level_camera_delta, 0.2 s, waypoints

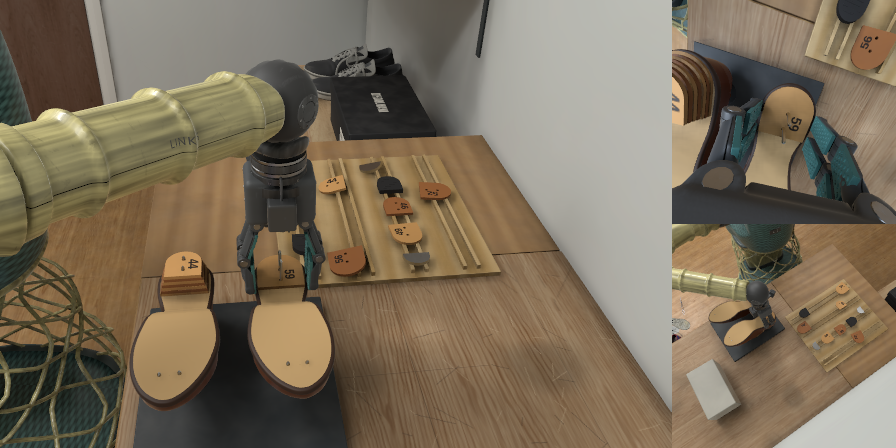R -54 532 650, 0 100 0, 99 0 14, 65. Base. Camera 655, 2 58 82, 100 -3 0

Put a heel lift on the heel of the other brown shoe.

R500495499500500499507 B500500500
